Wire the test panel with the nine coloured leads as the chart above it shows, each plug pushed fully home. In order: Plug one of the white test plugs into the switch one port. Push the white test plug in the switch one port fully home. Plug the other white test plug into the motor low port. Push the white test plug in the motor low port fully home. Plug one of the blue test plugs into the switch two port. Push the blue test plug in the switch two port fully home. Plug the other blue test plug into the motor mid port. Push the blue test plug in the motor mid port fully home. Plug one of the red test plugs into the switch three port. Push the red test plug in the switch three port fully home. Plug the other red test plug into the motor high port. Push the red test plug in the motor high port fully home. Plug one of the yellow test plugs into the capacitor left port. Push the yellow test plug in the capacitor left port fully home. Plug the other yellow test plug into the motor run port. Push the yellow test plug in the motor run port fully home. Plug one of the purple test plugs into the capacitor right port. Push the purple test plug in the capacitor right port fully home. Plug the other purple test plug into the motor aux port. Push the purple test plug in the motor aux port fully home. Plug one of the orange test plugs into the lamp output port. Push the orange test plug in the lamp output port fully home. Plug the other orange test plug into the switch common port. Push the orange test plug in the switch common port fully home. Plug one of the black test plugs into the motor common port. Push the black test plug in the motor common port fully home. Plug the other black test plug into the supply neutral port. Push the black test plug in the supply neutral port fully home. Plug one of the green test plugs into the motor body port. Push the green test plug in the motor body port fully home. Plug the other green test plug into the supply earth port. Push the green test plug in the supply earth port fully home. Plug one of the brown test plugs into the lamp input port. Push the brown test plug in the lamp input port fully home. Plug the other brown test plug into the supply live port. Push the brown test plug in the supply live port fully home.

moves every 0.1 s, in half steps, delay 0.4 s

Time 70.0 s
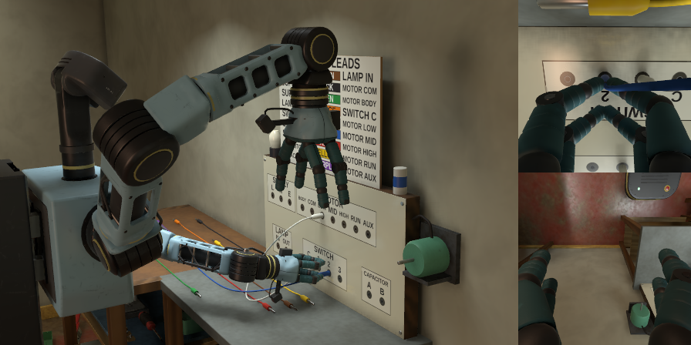C512 R519563511500600500454500589112t519434631i519566631m481566631r481434631e457536477 L535653667587522545454500589001t518509629i519492630m481495630r481505630e418628672

L494500501t500510501i500489501m500486501r500514501
Lt500510502i500488502
Lt500508502i500489502
Lt500502501i500496501
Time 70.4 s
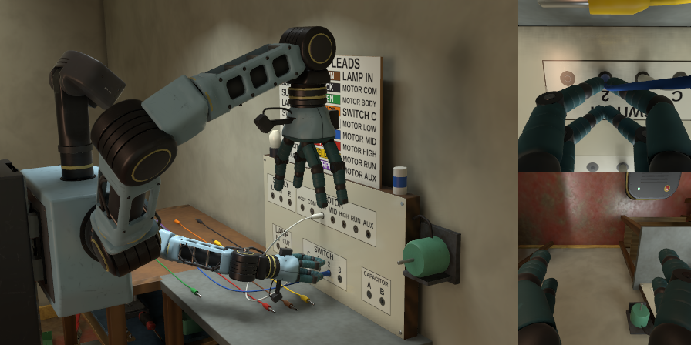C512 R519563511500600500454500589112t519434631i519566631m481566631r481434631e457536477 L536652666587522545454499589002t519510629i519492630m481495630r481505630e419628672

hold
Li500501500
hold
L497498500
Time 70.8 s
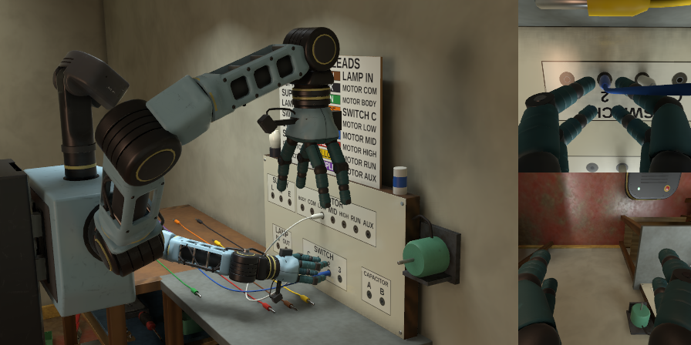C512 R520563511500600500454500589112t519434631i519566631m481566631r481434631e457536477 L536653667587521545454500589022t519520631i519481631m481483630r481517631e418628672

L491496498
L486496495
L470492487496500505500
L454486478492500514500
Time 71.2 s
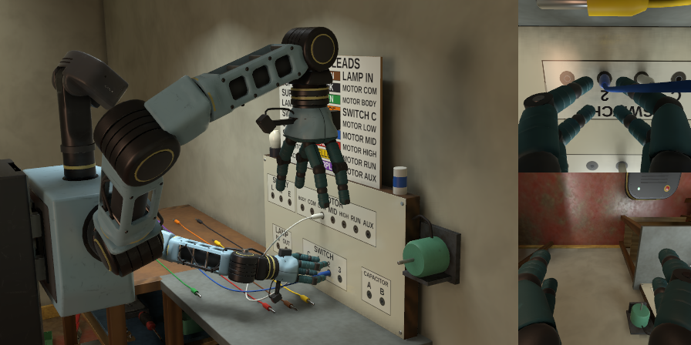C512 R520563511500600500454500589112t519434631i519566631m481566631r481434631e457536477 L535653667587521545454500589023t519519631i519480631m481481631r481518631e418629672

L436480469485500526500
L419476461482500534500
L402476453483500535500
L389478448487500527500e463484529
